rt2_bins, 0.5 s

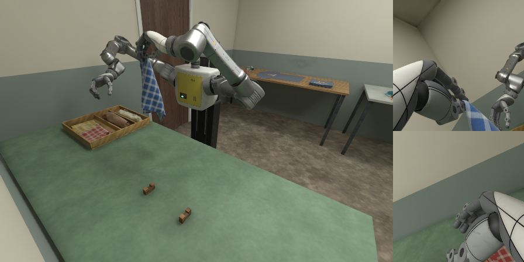R 650 -169 1104, 37 76 -54, 90 -44 0, 38, tips 14 24 134, 25 78 135, 7 78 136, -11 78 132. L 612 145 1314, 10 -76 -64, -7 64 -77, 0, tips 19 -52 131, 27 -61 136, 6 -51 132, -11 -53 131. Base. Camera 1113 754 1410, -72 -49 -50, -58 81 3

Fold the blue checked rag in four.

0 119 169 138 171 112 155 156 128 127 128 128 128 128 128 129 128 128 129 128 120 120 133 128 128 95 255 128 128 128 128 128 128 128 128 128 128 128 128 128 128 128
